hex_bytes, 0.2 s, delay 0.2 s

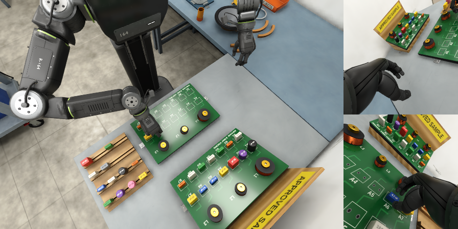R -84 664 180, 0 100 0, 61 0 -79, 22, tips 13 22 104, 21 56 105, 6 56 105, -9 34 51, -18 34 46. L 272 550 465, -1 100 0, -25 0 97, 39, tips 12 -14 105, 20 -65 106, 5 -65 105, -8 -33 56, -18 -32 50. Base. Camera 702, -2 94 35, 100 2 0

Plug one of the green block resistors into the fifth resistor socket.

5A67387FB800800800AFD8008008008008008008008008008008008007FB7F880C80080080080080080084A800800800800800800800800800800800800800800800800800800
